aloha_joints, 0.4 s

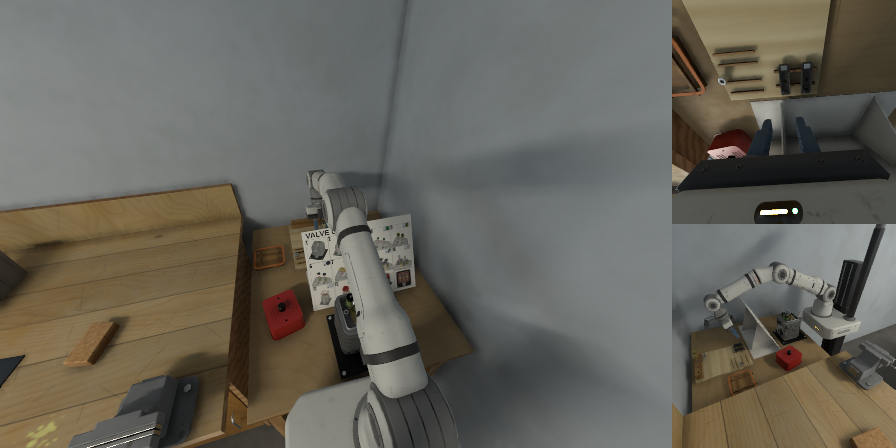R joints -3 62 51 1 88 0, 705 38 151, -36 -1 -93, 5 -100 -1, 34. Torso joints 523. Base. Camera 8 132 785, 75 -16 -64, -21 -98 0
[-0.054, 1.077, 0.894, 0.011, 1.538, -0.001, 0.30, 0.523, 0.000, 0.000, 0.000]

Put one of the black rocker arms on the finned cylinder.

[-0.053, 1.188, 0.868, 0.017, 1.464, 0.004, 0.30, 0.523, 0.000, 0.000, 0.000]
